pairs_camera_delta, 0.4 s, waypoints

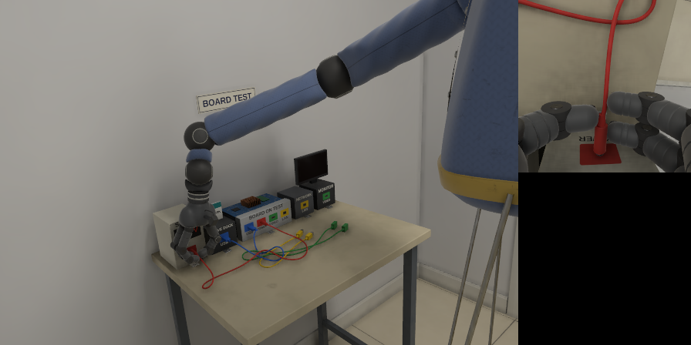R -184 253 1136, -6 97 23, -76 10 -64, 6, tips 0 -17 159, 15 11 161, -15 13 161. Base. Camera 585, -10 -95 -29

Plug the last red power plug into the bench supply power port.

position x=+0 y=+0 z=+0 grip=-2 thumb thumb_x=+0 thumb_y=+0 thumb_z=-1 index index_x=+0 index_y=-7 index_z=-1 middle middle_x=+0 middle_y=+1 middle_z=-1 | base forward=+0 left=+0 turn_left=+0.0
